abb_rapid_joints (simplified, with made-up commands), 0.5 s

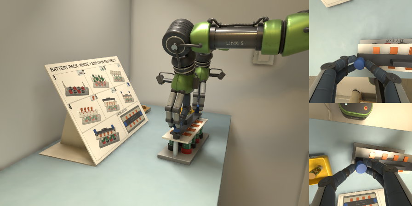R joints -20 37 50 -29 -92 -79, 648 -46 115, -2 18 -98, -17 97 18, 17, tips 0 -19 144, 12 14 147, -12 17 146. L joints -2 36 51 29 -93 79, 669 168 116, 5 18 -98, -22 -96 -18, 17, tips 0 17 145, 12 -17 146, -12 -17 146. Torso joints 840. Base. Camera 518 837 348, 31 -92 -25, -94 -33 4
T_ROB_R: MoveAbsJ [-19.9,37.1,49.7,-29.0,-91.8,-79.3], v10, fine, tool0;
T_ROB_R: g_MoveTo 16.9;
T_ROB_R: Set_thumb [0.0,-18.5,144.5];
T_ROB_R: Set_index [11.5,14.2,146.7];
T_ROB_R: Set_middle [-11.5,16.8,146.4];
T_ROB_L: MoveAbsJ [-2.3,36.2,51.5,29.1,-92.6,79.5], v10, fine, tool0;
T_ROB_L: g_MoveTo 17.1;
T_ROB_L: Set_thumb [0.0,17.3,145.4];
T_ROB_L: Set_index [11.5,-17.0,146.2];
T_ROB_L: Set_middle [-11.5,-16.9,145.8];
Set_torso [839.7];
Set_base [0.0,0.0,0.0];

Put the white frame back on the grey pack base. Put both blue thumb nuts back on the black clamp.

T_ROB_R: MoveAbsJ [-17.5,45.3,34.6,-3.8,-109.4,-7.7], v300, fine, tool0;
T_ROB_R: g_MoveTo 2.0;
T_ROB_R: Set_thumb [0.0,-10.2,141.8];
T_ROB_R: Set_index [11.5,7.7,144.1];
T_ROB_R: Set_middle [-11.5,8.4,143.7];
T_ROB_L: MoveAbsJ [-4.4,43.8,37.6,3.9,-110.9,7.6], v300, fine, tool0;
T_ROB_L: g_MoveTo 2.5;
T_ROB_L: Set_thumb [0.0,7.0,141.4];
T_ROB_L: Set_index [11.5,-9.5,143.7];
T_ROB_L: Set_middle [-11.5,-10.8,144.0];
Set_base [0.1,0.0,0.0];
